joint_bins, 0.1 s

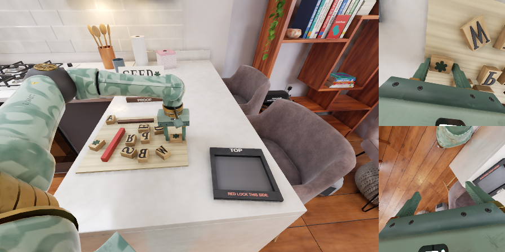R joints 125 56 -78 125 -110 138 -157, 341 -231 254, 0 0 -100, 0 100 0, 110. L joints 107 61 -108 102 120 -94 106, 484 336 20, 0 0 -100, -59 81 0, 54. Torso joints 297. Base. Head 34 39. Camera 153 48 433, 64 43 -63, 56 -83 0

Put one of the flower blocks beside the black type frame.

128 128 128 128 128 128 128 255 128 127 127 127 129 126 129 33 128 128 128 128 128 128
